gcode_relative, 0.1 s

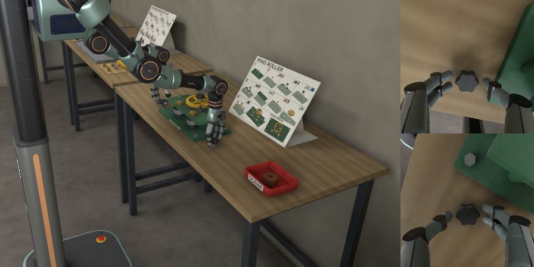R 566 -234 890, 0 0 -100, 83 55 0, 54, tips 0 -36 146, 12 35 147, -12 35 147. L 542 247 891, 0 0 -100, 22 -97 0, 54, tips 0 36 145, 12 -35 147, -12 -35 147. Base. Camera -240 -1551 1687, 44 78 -45, 88 -48 3

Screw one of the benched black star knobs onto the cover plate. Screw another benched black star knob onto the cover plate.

T1 G91 G1 X0.0 Y0.0 Z0.0 A0.0 B0.0 C0.0 S44.3
T1 M100 (thumb) 0.0 0.9 0.0
T1 M100 (middle) 0.0 -0.9 0.0
T2 G91 G1 X0.0 Y0.0 Z0.0 A0.0 B0.0 C0.0 S44.2
T2 M100 (thumb) 0.0 -0.9 0.0
